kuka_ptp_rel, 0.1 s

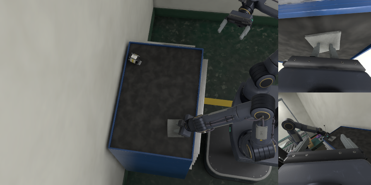R joints -17 -29 -48 105 47 93 104, 271 -302 329, 44 89 -7, 84 -44 -32, 110. L joints 112 -39 113 120 50 20 -44, 476 124 18, 50 -8 -86, 16 99 1, 30. Torso joints 517. Camera 472 588 1667, 14 -36 -92, -98 -16 -8

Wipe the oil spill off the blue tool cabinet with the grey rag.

L: PTP_REL {A1 0.40, A2 -1.27, A3 0.50, A4 -1.44, A5 0.20, A6 0.69, A7 0.88}
L: GRIP(30.3)
